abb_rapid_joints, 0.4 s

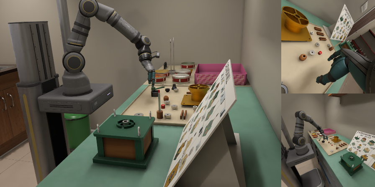R joints -34 15 -5 118 -44 59 120, 422 84 901, -1 -2 -100, 45 -89 1, 40, tips 13 3 105, 12 75 105, 5 36 62. Torso joints 509. Base. Camera 707 -1046 1203, -28 92 -29, 96 27 -6
MoveAbsJ [-34.2,15.1,-4.7,117.6,-43.5,59.1,119.7], vmax, fine, tool0;
g_MoveTo 39.7;
Set_thumb [12.9,3.4,105.0];
Set_index [12.5,75.0,105.0];
Set_middle [5.3,36.4,62.1];
Set_torso [508.8];
Set_base [0.0,0.0,0.0];

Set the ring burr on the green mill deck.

MoveAbsJ [-41.3,27.4,-0.2,104.3,-38.0,67.0,129.5], vmax, fine, tool0;
Set_thumb [12.8,3.5,105.0];
Set_middle [5.4,36.6,61.9];
